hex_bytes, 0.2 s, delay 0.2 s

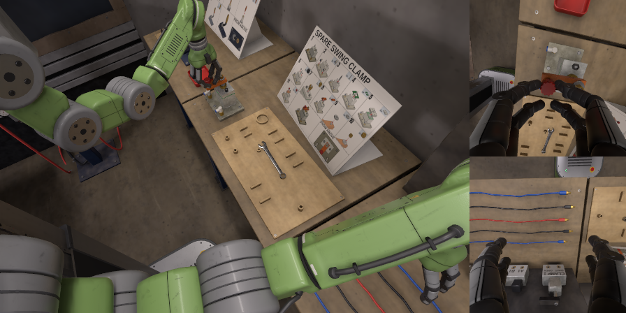R 233 547 119, 0 100 0, -46 0 89, 126, tips 18 -74 147, 18 74 147, -18 74 147, -18 -74 147. L -187 662 773, 0 100 1, 80 0 60, 19, tips 19 17 146, 18 -18 147, -18 -12 145, -18 12 145. Base. Camera 817, -11 83 54, 99 14 0

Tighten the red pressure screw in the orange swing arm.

80080080080080080000080080080080080080080080080080080080081579F7FA7FB802DB5F678028128028007E58028007E980C80080C80C800800800
